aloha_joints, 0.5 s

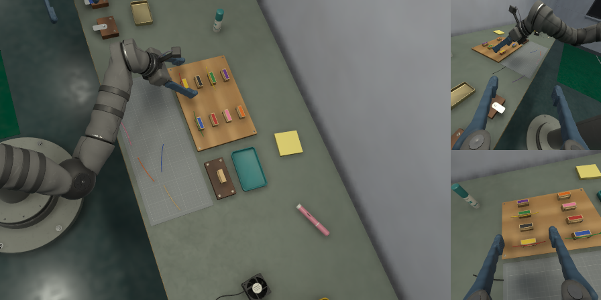R joints 46 23 -53 93 42 -94 -97, 696 -129 867, 69 -5 -73, -7 -100 0, 104. L joints 36 69 -53 119 128 -42 138, 459 143 955, 23 -87 -44, -95 -29 7, 124. Camera 377 -705 1973, 28 26 -92, 90 -41 15
[0.629, 1.199, -0.924, 2.081, 2.231, -0.727, 2.406, 1.00, 0.801, 0.393, -0.934, 1.617, 0.733, -1.635, -1.693, 0.84]

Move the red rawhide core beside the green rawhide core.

[0.630, 1.199, -0.924, 2.081, 2.231, -0.727, 2.406, 1.00, 0.774, 0.402, -0.964, 1.582, 0.678, -1.545, -1.710, 0.84]
